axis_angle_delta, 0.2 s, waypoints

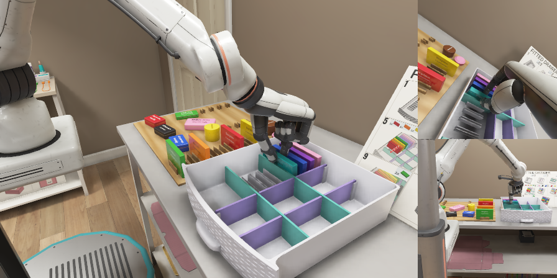R 604 -421 86, 15 1 -99, 99 -3 15, 3, tips 22 50 177, 23 83 179, 9 64 89, -14 61 80, -31 60 73. Base. Camera 214 -832 406, 40 80 -45, 88 -47 -5

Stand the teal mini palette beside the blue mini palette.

position: 0.0 -0.1 0.8; gripper: 0.5; thumb: 0.0 -0.1 0.0; index: -0.1 0.2 0.0; middle: 0.0 0.0 0.0; ring: 0.0 0.0 -0.1; little: 0.1 -0.1 0.1
base: 0.0 0.0 0.0
